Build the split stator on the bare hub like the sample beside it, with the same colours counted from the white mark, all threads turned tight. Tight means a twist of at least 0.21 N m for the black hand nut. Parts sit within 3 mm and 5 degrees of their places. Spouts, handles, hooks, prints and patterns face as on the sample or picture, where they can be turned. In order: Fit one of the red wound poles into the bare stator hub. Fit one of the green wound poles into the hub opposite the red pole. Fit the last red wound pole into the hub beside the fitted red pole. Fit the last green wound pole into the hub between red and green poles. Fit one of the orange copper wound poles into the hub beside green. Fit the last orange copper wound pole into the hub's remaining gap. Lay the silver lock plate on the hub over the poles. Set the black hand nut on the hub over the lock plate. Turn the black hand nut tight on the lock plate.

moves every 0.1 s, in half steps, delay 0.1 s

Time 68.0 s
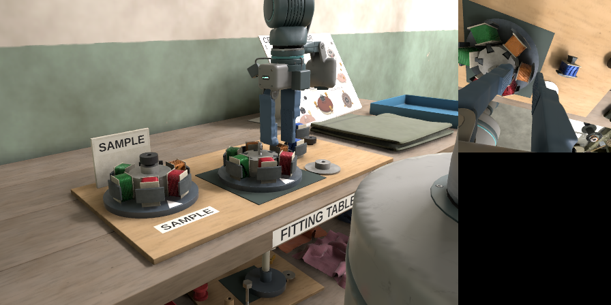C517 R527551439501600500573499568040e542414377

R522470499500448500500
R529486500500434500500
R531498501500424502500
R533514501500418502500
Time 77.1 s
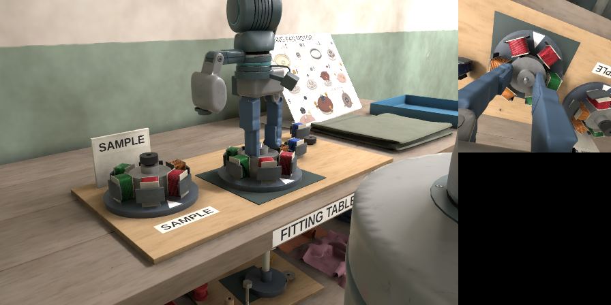C517 R509555424500600499424500435040e531413373

R495482495
R499474496
R502460502
R508454508
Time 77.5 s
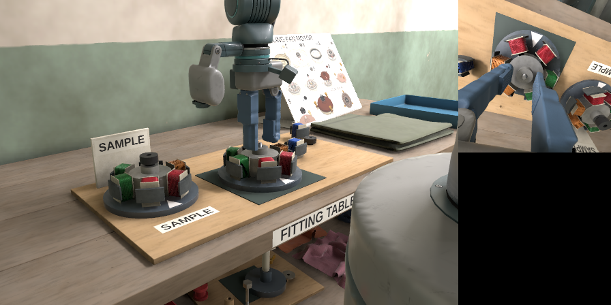C517 R509550423500600500424500435040e532410370

R518462527500502500500
R530480544
R546494568500504500500
R558498586500504500500
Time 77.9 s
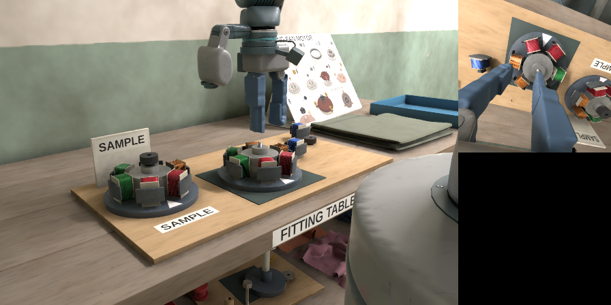C517 R515545433500600499423500436040e536411372

R566498596502506500500
R567498598502506500500
R567498598502506500500
R567500598502504500500
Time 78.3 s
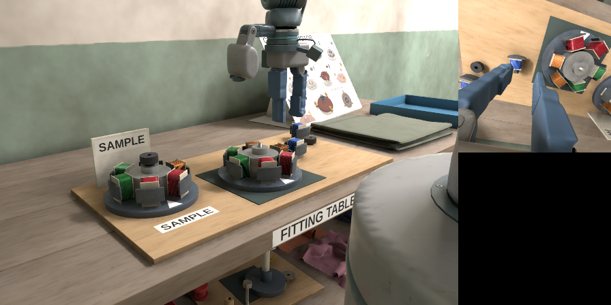C517 R529545454500600499421499439040e543419383

R564508594502504500500
R558520587502506500500
R549540573
R537554555
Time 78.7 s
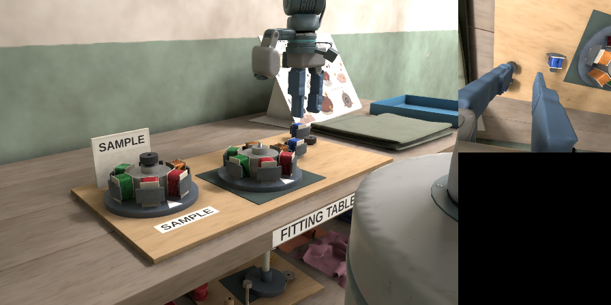C517 R541550473500600499419499442040e550433394

R524554534502502500500
R512546518
R505530505
R500518500
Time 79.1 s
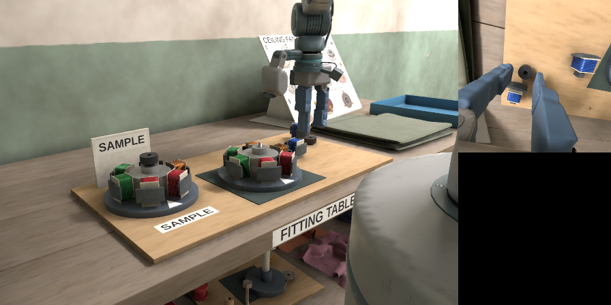C517 R545561479500600499418499442040e551443400

hold
R499500496
hold
hold
hold
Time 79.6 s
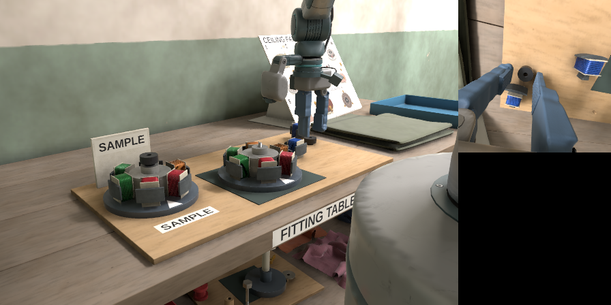C517 R545562479500600500418500442040e551443400

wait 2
R500502498
R502506498
R502512498
R501514496
R499514496
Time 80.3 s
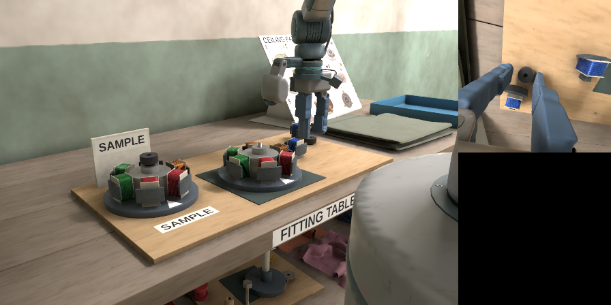C517 R545564479500600500418500442040e551445401

R499512496
R500510498
R502506498
hold
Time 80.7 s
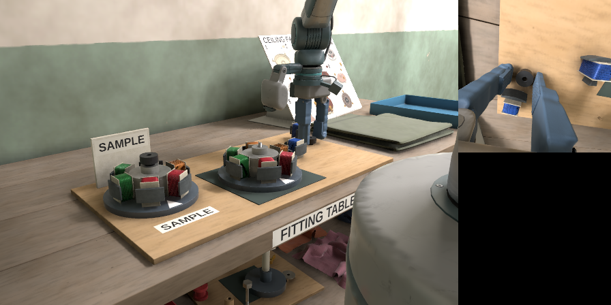C517 R545567479500600500418500442040e551447401

R502496500
R502496498502500500481
hold
R499496496500500500500
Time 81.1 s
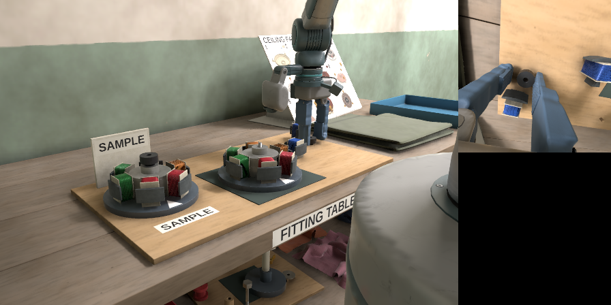C517 R545567479500600500418500442038e552446401

hold
hold
hold
R500486498
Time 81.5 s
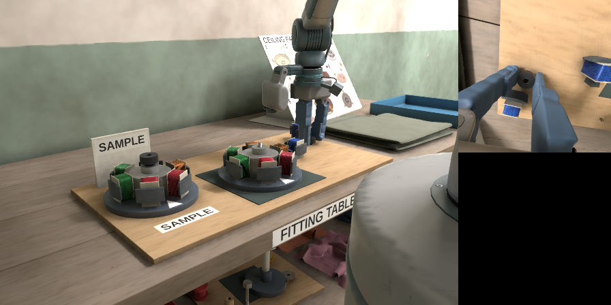C517 R545567479500600500418500442029e552447401

R499470496500498500500
R496444491500490500500
R492426481500478500500
R483416469500458500500
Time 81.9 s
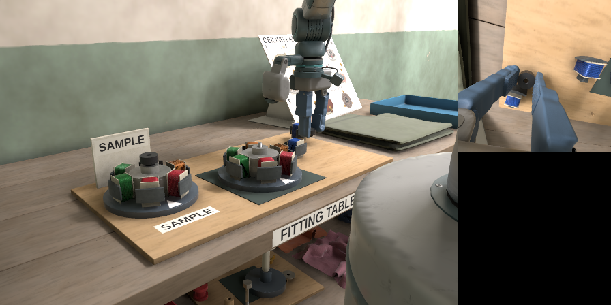C517 R544557478500600500423500436029e551439398

R476422456500440500500
R470442447500426500500
R469464441498418500500
R466484438498412500500
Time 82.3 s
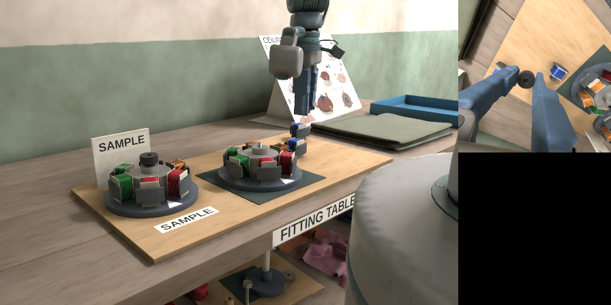C517 R539545467500600501464500407029e549426389

R466492438498412500500
R466496438500412500500
R466498438500412500500
R465498436498412500500
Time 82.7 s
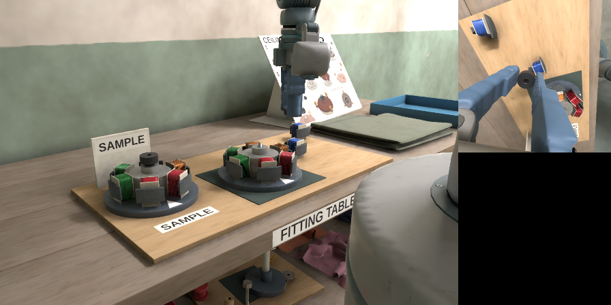C517 R532545455500600501529501404029e545419383

R466496438498412500500
R466496438500412500500
R466496438500412500500
R466496438498412500500
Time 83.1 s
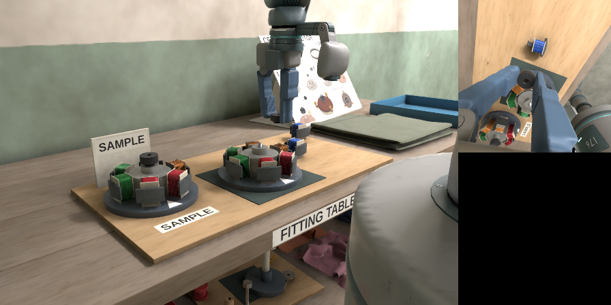C517 R524545442500600500581500441029e541413376

R468498439498412500500
R469498445500420502500
R473498451500432502500
R479502462498448500500
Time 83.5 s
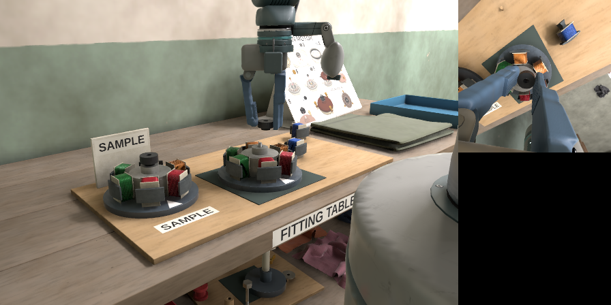C517 R518545431500600500600500495029e538409370

R486510472498462500500
R493514485500480500500
R498514492500492500500
hold
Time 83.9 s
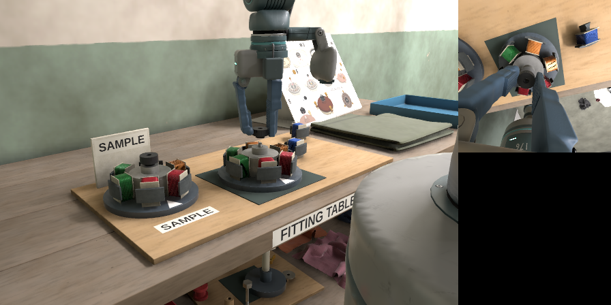C517 R516548427500600500599500514029e536409371

hold
hold
hold
R499498496
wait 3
R500498498
R500500500502500500500
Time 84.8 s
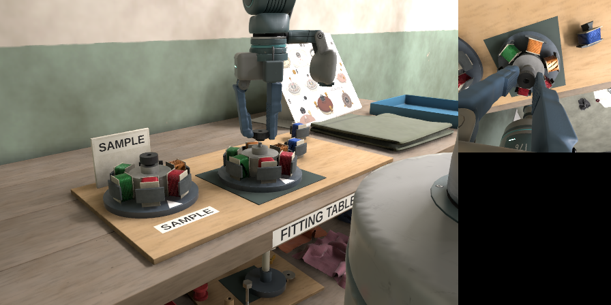C517 R516548427500600499599500514029e536410371

R502502500
R502506498
R502506498
R500506498
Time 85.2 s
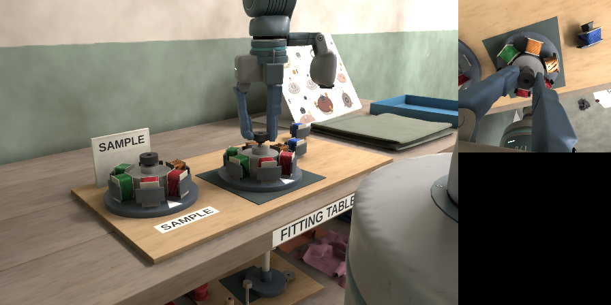C517 R516550427500600500599500514029e536410372

R500506498502500502500
R500508498
R502506498
R502506498500500500500
hold
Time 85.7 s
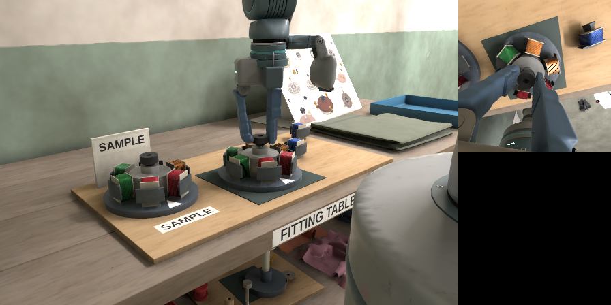C517 R516551427500600501599500514029e536411372

hold
R501506496500516500500
R501506494500536500500
R500506490500566500500
R497506486500592500500
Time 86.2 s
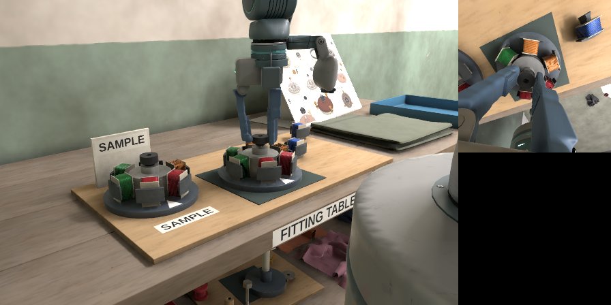C517 R516551426500600501599500488029e536410372

R495506485500610500500
R492506483500616500500
R489506486500620500500
R485506489500620498500
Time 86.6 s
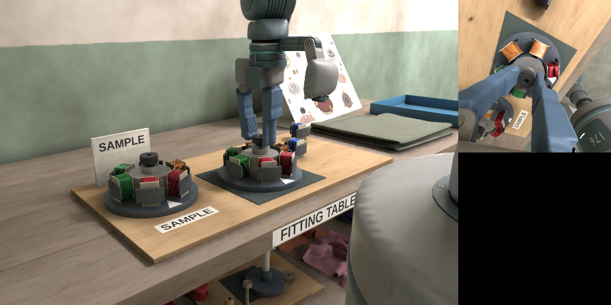C517 R515551424501600500558500419029e535410370

R484506491500620498500
R482508494500620500500
R481508498500620500500
R482508502500620500500
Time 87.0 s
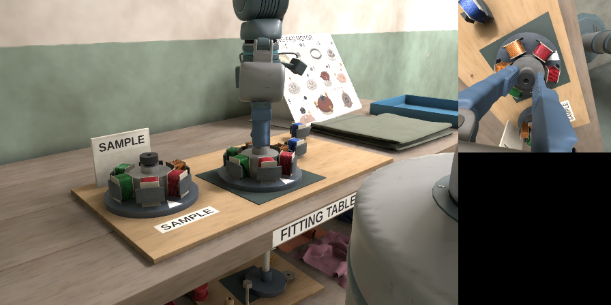C517 R512551423501600499475500403029e533410370

R483506506502620500500
R485506507502620500500
R488506511502618500500
R490506512502618500500
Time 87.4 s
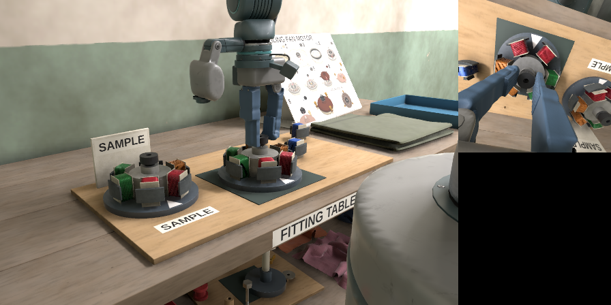C517 R509551424500600498410500457029e532411371

R495506513502620500500
R497506515502620500500
R501506514502620500500
R505506513502620498500
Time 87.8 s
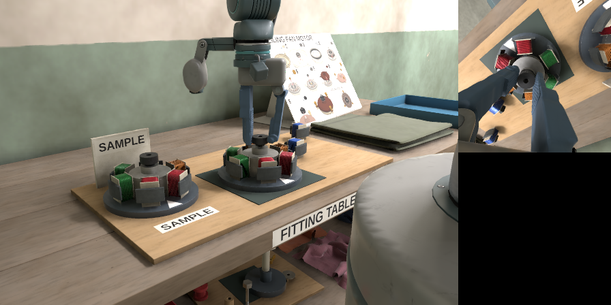C517 R509551428499600499409500541029e532413373

R508506510502620498500
R512506510502620498500
R513506505502622498500
R515506503502622498500
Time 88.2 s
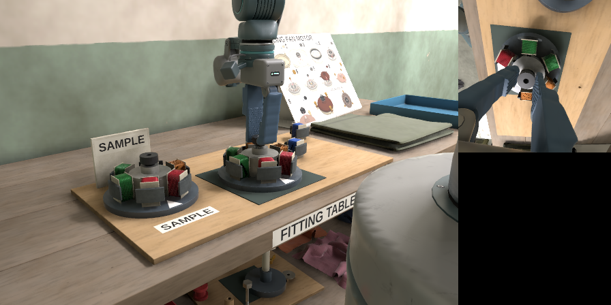C517 R511551430498600500473500596029e534413374

R516506498500620498500
R516506497500620498500
R515506493499616496500
R512506491499606496500
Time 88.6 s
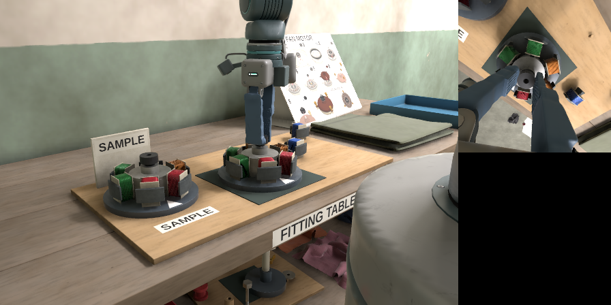C517 R514551430499600501556500583029e535412373

R508506492500580498500
R505506493500552498500
R503506495500526498500
hold
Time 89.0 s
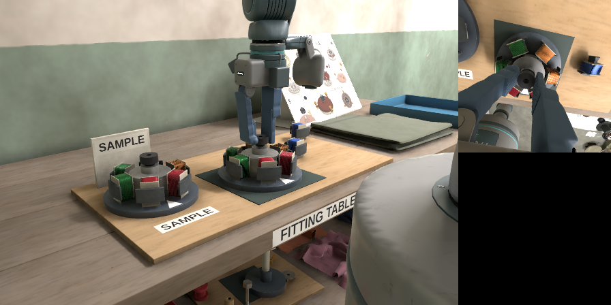C517 R515551429499600501585500553029e536412373

hold
R502502498
R502498498500500498510
hold
hold
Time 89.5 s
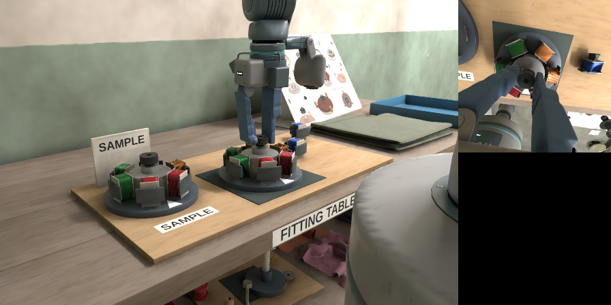C517 R515551429499600501585500553031e536411373

hold
R500496498500498500500
R500496502500486500500
R501498506500466500500
